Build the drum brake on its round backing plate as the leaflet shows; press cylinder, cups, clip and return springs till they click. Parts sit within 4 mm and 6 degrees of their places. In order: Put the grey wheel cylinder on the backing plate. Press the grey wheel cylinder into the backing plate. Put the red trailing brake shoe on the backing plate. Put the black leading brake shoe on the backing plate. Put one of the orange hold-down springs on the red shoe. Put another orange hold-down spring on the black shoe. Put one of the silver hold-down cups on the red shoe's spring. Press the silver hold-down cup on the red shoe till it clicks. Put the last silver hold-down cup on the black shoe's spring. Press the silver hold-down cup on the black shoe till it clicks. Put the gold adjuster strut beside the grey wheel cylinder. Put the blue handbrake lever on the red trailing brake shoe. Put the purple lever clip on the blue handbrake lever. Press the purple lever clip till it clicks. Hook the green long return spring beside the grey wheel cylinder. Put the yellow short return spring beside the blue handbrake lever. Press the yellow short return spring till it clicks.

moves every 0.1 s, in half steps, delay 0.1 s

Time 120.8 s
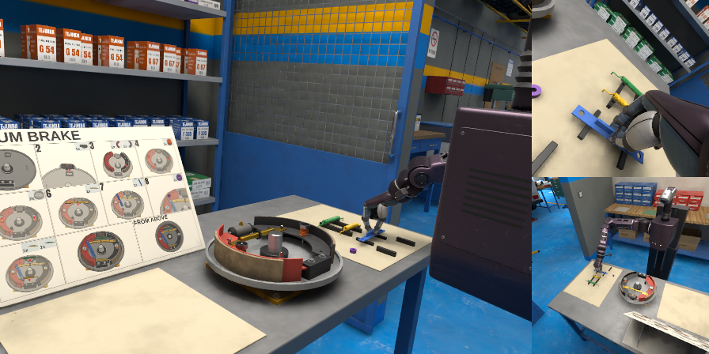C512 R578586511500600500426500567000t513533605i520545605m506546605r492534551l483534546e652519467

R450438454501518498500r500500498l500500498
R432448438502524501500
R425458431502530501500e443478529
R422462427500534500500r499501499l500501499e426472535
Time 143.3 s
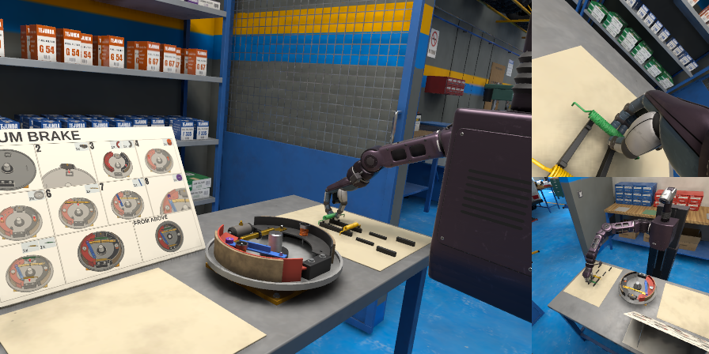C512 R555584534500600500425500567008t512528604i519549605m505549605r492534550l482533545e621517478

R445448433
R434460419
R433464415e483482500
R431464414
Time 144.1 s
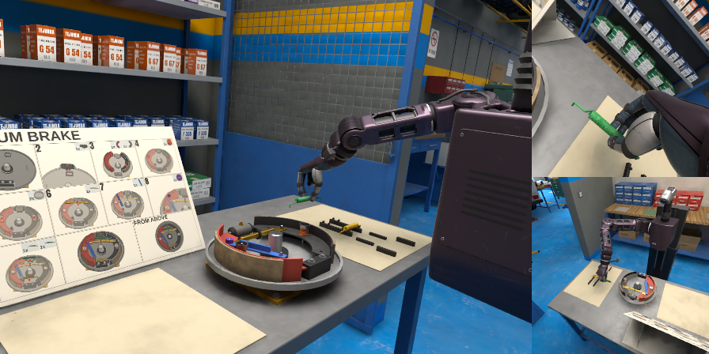C512 R531566505500600500426500567008t512528604i519549605m505549605r492534548l482534544e613505478

R428490411e432480492
R430494411e429484489
R430496411
R429500413
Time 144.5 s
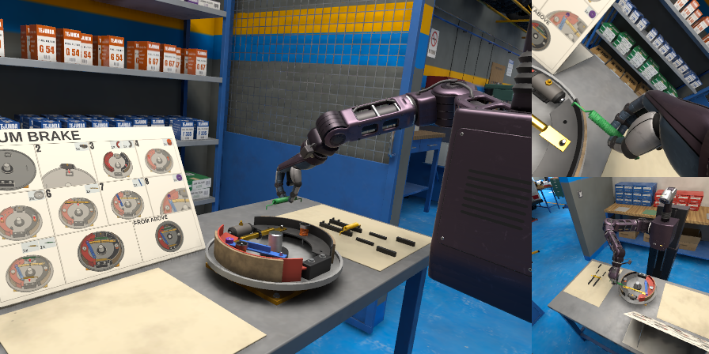C512 R516564488500600500425500566008t512528604i519549605m505549605r492534548l482534544e599501476

R429502413
R438514423e425502476
R454534443
R475546466
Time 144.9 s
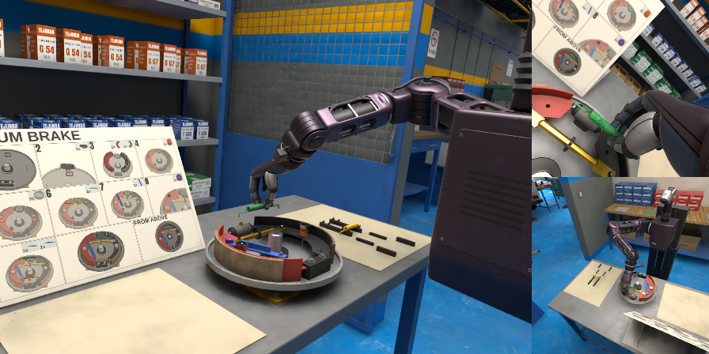C512 R502565471500600500425500566008t512528604i519549605m505549605r492534548l482534544e583501472

R491544485
R497528497
R501512498
hold
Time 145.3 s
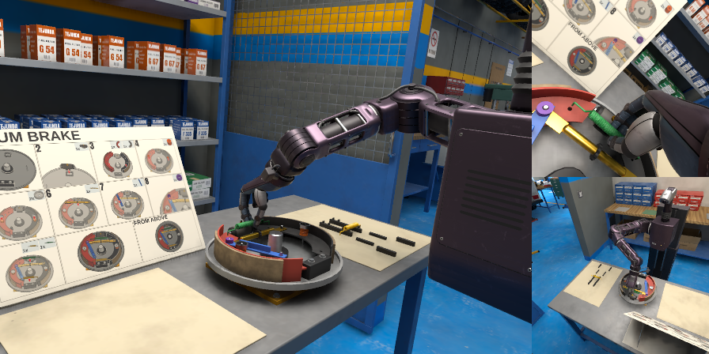C512 R499573467500600500425500566008t512528604i519549605m505549605r492534548l482534544e578506471

hold
hold
R500500500497498503500
R502502501496496505500
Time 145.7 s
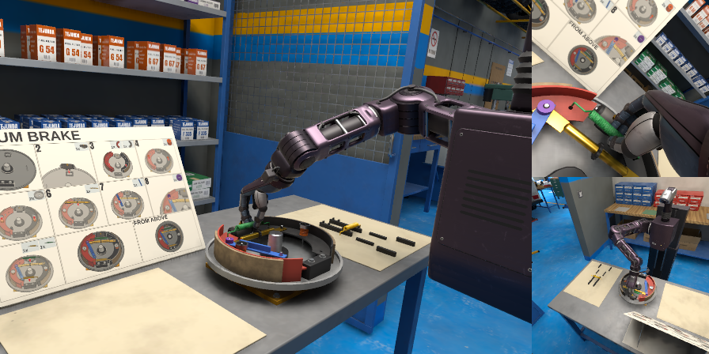C512 R499574467500600500425500566008t512528604i519549605m505549605r492534548l482534544e578506471

R502504501496496505500
R501506498
hold
R499504497
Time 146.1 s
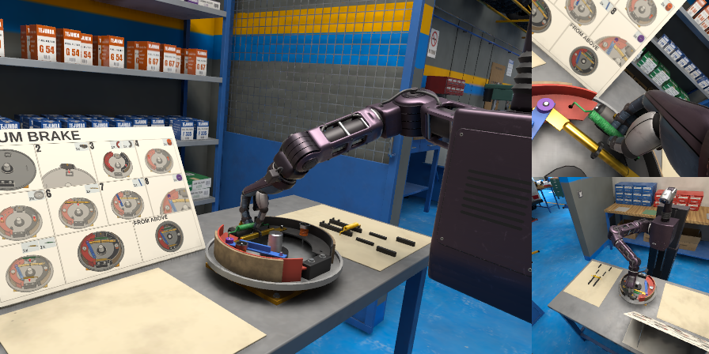C512 R499575467497600497423500564008t512528604i519549605m505549605r492534548l482534544e580507472

hold
R500502496
R498500495
R498500495501500498500
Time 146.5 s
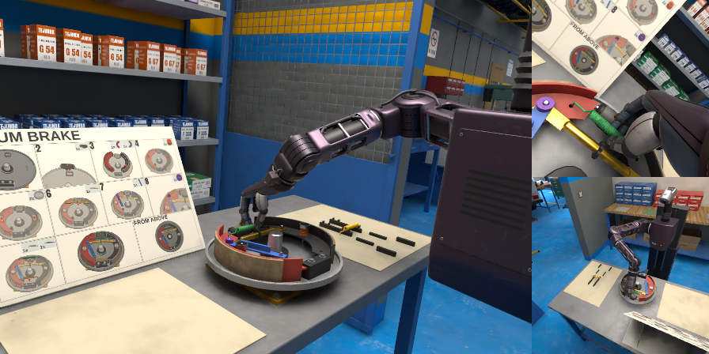C512 R499576467497600497423500564008t512528604i519549605m505549605r492534548l482534544e580508472

R500500496503500497500
R500500496506500496500
R500502496
R499502497
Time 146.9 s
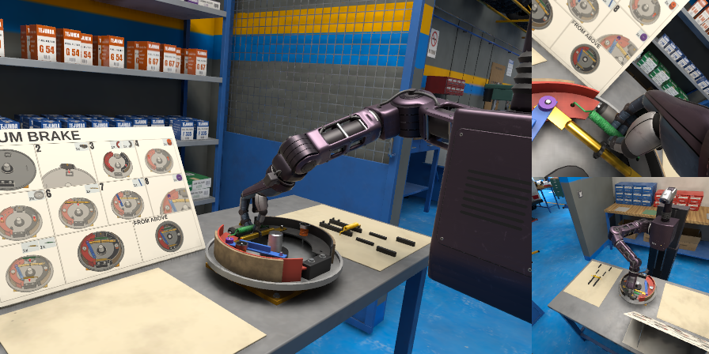C512 R499576467499600499423500564008t512528604i519549605m505549605r492534548l482534544e579508472

R501502498501500498500
hold
hold
Rt500511497i500495499m500494498r500501499l500501499
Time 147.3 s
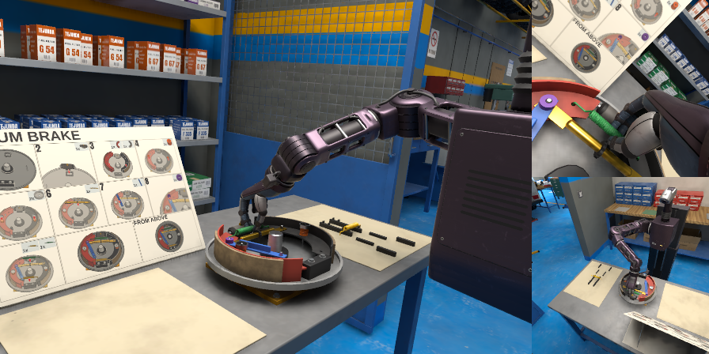C512 R499576467500600500423500564008t512528604i519549605m505548605r492534548l482534544e578508471

Rt500504499i500498499m500498499r500501500l500500499
Rt500499500i500501500m500501500r500499500l500500501
Rt500498500i499503500m500503500r500499500l500499501
hold
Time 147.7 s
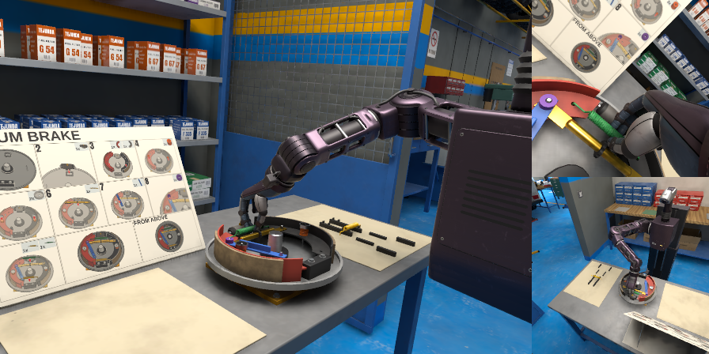C512 R499576467500600500423500564011t512526604i520549605m505549605r492534548l481535544e578508471

Ri500502500
R498498499
R498488499i500502500
R499478497m500502501
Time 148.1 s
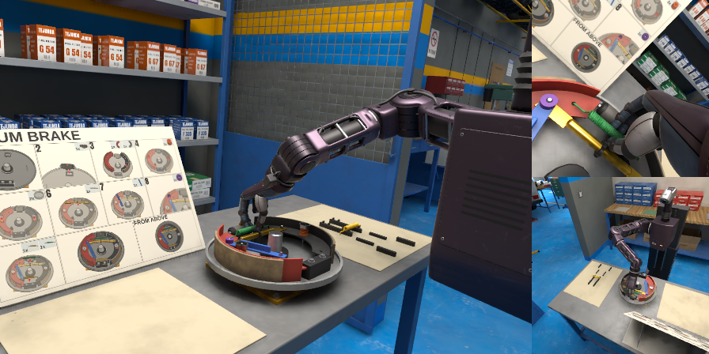C512 R499576467500600500423500564011t512526604i519550605m505550605r492534548l481534544e578508471

R508478490500502500500i500503500
R518486483500504500500t500501500m500502500r500500503l501500501e508486501
R517500485500504500500i501501500r500499503l501498502e504490500
R507512492r500500506l501499504
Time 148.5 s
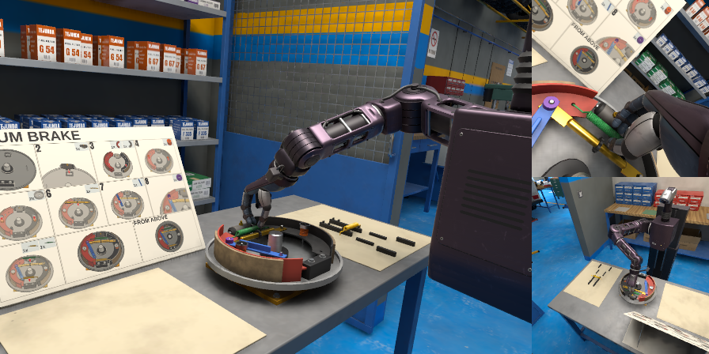C512 R501573465500600500425500566014t512526604i519553605m505552606r492534549l482534544e580505471

R500518496r500500504
R499520497
R500528496i500501501r500500502l500500501
R500532496t500499500l500500501
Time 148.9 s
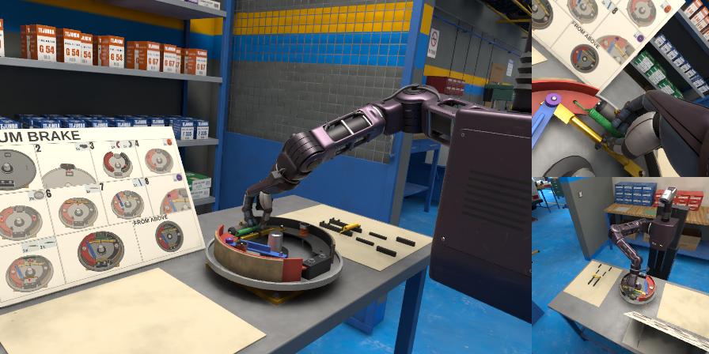C512 R502574465499600501425499566012t512526604i520552604m505551604r492534554l482533548e579505471

R502532494l500500501
Ri501503502m500504502l500500501
hold
Ri501504502m500505502
R502532496i501504502
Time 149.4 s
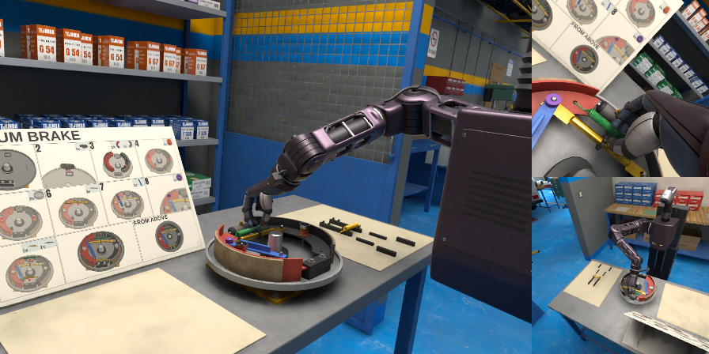C512 R502574465497600501425497566013t512526604i519551604m505551604r492534555l482533549e579506472

R502520496m500505502
R502498496i501504502
R512474507t500494500i501511502m500512502
R532454528i501511501m500511501
R558452549499500497500i500504499m500503499l500500501e569466517
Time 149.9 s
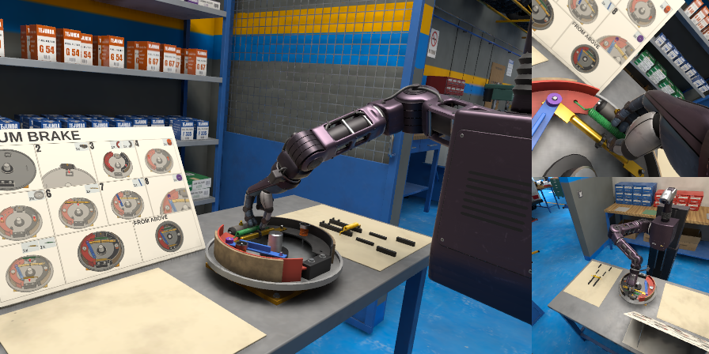C512 R502572466499600500425500566020t512525604i520556606m505557606r492534555l482533549e581505472

R576474563497500497500i499498499m500497499e580480520
R582492570497500497500e589492519
R581500572498500495500
R583502572498502495500
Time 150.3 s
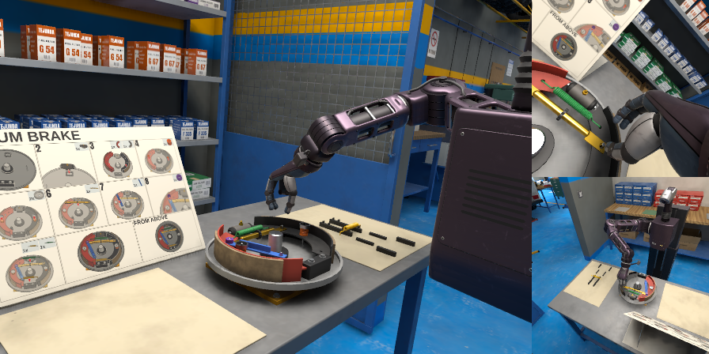C512 R516566478501600499425502566027t512520604i520559606m505559605r492534555l482533550e597500476

R583504572496502494500
R581510572e577508501
R581512572497500497500
R581514572497500497500
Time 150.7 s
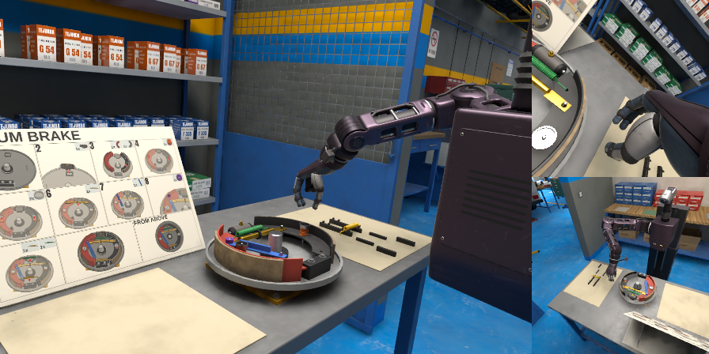C512 R533568493504600496426506567026t512520604i520559606m505559605r492534555l482533550e614502477

R583516572496500494500
R581518572
R581516572497500497500e546516493
R578516568497500497500
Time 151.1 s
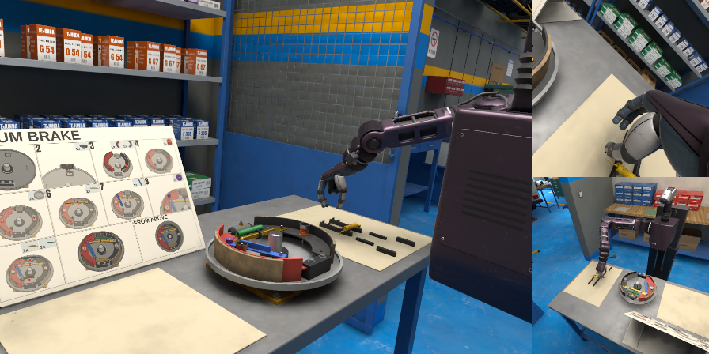C512 R550571508507600493426509566026t512520604i520559606m505559605r492534555l482533550e627506476

R568514560
R551518544
R529522525501502498500
R511520509
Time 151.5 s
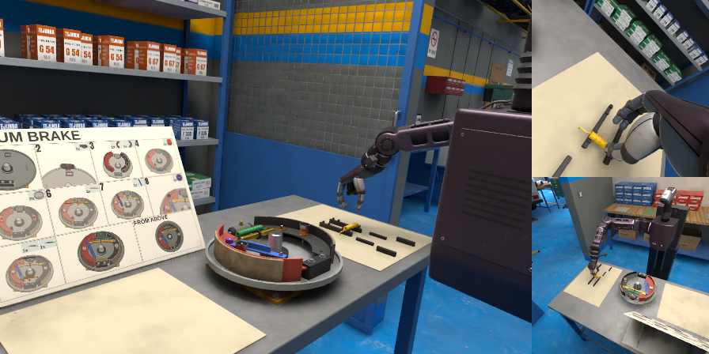C512 R564574521508599492426511566026t512520604i520559606m505559605r492534555l482533550e633510475

R502510501501500498500
R499502497
hold
hold
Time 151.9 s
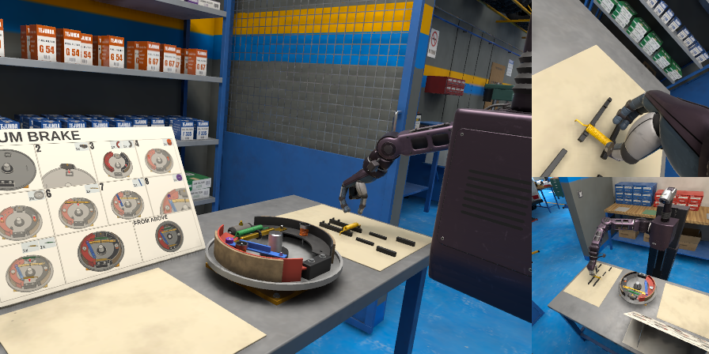C512 R566577522509599492426512566026t512520604i520559606m505559605r492534555l482533550e633511475

R499512497
R499528497
R499540497
R499544497t501504501i500494500m500495500
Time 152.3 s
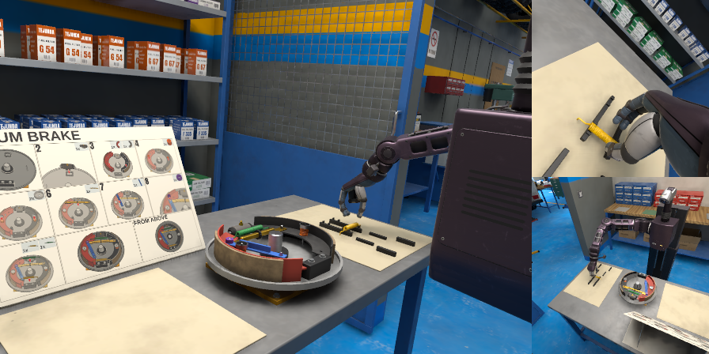C512 R566581522509599492426512566026t512520604i520559606m505559605r492534555l482533550e632512476

R499538497
R499526497t500505500i500493500m500495500
R499514497t500506500i500493500m500495500
R501506498t500506500i500493500m500495500
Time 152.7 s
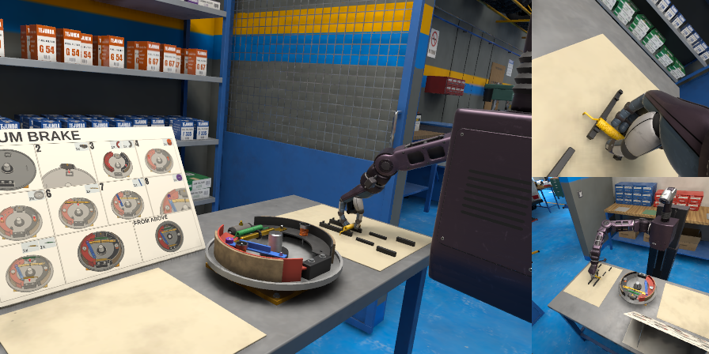C512 R566588522509599492426512566016t513524605i520552606m505553605r492534555l482533550e631516476

Rt500505500i500493500m500494500
Rt500500499i500498499m500494499
Rt500505498i499495498m500498499
Rt501512497i499493497m500497498r500500499l501500499
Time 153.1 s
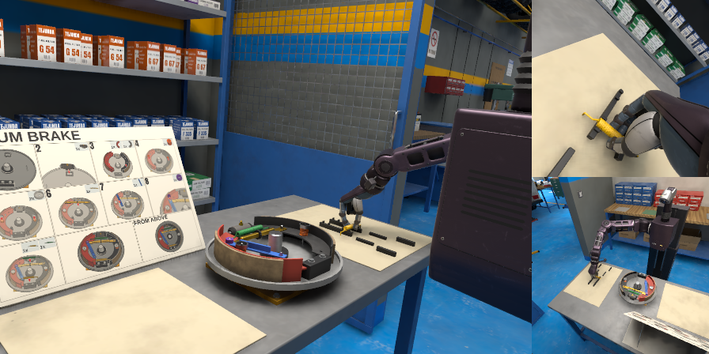C512 R566588522509599492426512566010t513526605i520548606m505549606r492534555l482533550e630516476

Rt501518495i498491497m500495497r500500497l501500498
Rt502519494i498490497m500494497
Rt501517494i498489496m499493497l501500498
Rr500500498l500500498
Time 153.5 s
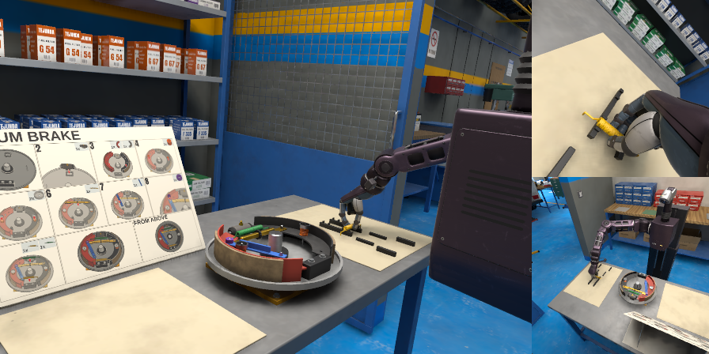C512 R566588522509599492426512566008t513528605i520549606m506549605r492534553l483533548e631516476

Rr500500498
R499490497i497489496r500500498l500500498
R499472497
R495452485r500500498l500501498
R484434465
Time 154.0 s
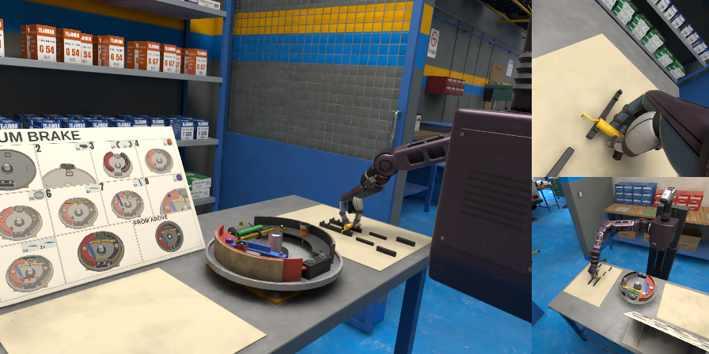C512 R566587522509599492426512566008t512528605i521548606m505549606r492533550l482533546e631515476

R471434439
R461448415t503517494m500493496r500501499l500501498
R456460402e502474496
R453466399e492472499
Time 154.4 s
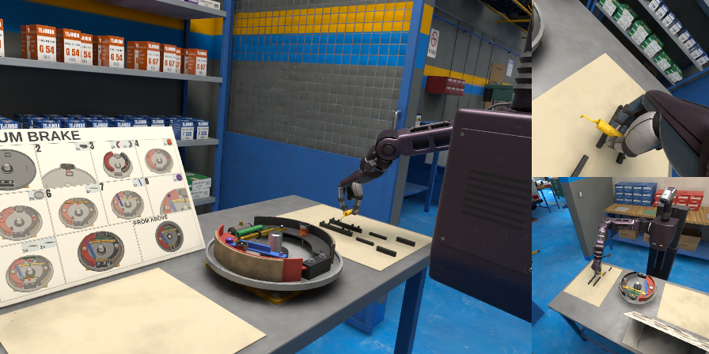C512 R561575511509599492426512566008t512528605i521547606m505549606r492534549l482534544e634510475

R453468399e482472501
R453468397t504517494r499501499l500501500e471474503
R451470396499498502500
R450476395
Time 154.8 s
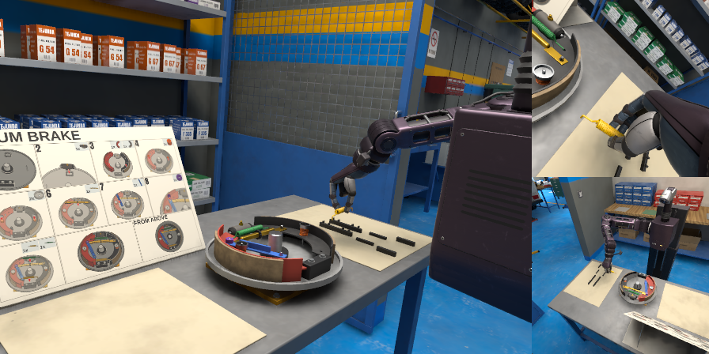C512 R551568491509599492426512567008t512528605i521548606m505549605r492534548l482535543e630505475

R450486395
R450492394e427476505
R450494394
R452496394
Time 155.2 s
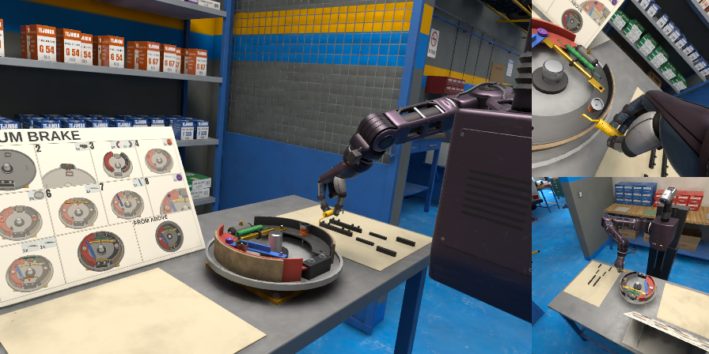C512 R541565470508599492426511566008t513528605i521548606m505549605r491535547l482535543e618500476

R452500394
R450502394500498500500e388472478
R458514407e397472473
R468534429e411490475
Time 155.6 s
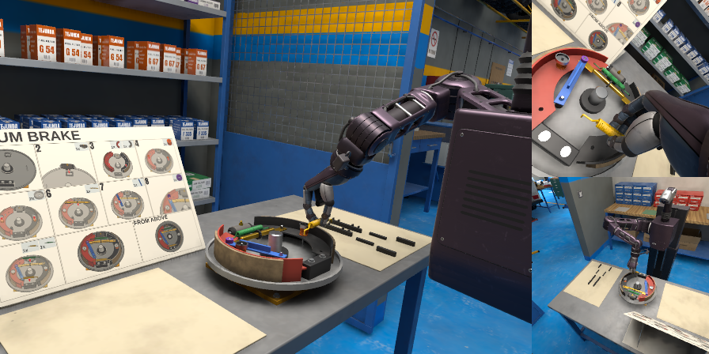C512 R531564449508599493425511566008t513528605i521548606m505549605r491535547l482535543e598496474

R481546458e437502481
R492544482e461506489
R498528495e483506495
R501512498e496506500
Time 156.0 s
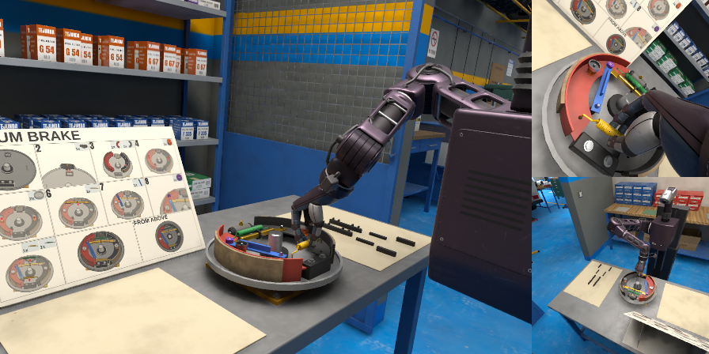C512 R527572439508599493425511565008t513528605i521548606m505549605r491535547l482535543e583495470

hold
Ri497488495r500501499
hold
R499500497499502502500
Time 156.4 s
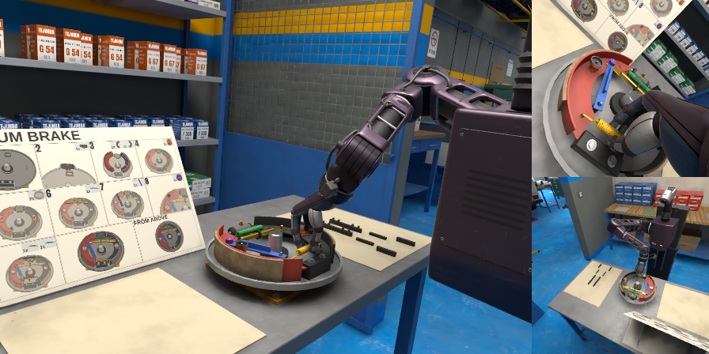C512 R527574439508599492425511565008t513528605i521548606m505549605r491535547l482535543e583496470

R501500498500508506500
R501500498498514510500
R501502498498512510500
R499506497
